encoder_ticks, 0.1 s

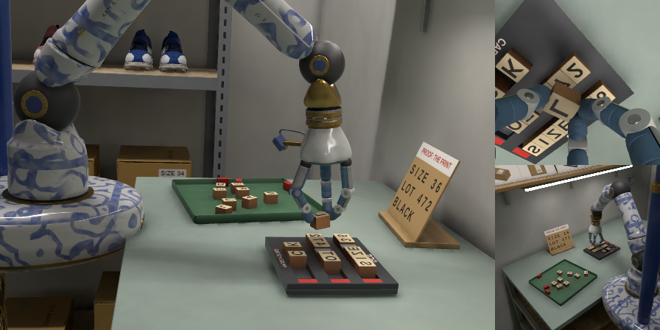R joints 14 31 -4 98 6 45 -38, 546 -140 84, 12 1 -99, 95 29 11, 19, tips 0 -35 146, 7 5 146, -7 4 147. Torso joints 536. Base. Camera 259 -1115 372, 14 97 -21, 99 -14 5
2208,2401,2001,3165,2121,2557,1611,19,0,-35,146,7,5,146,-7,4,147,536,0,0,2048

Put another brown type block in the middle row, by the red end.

2257,2424,1968,3133,2145,2549,1646,4,0,-29,145,4,0,144,-5,-1,145,536,0,0,2048
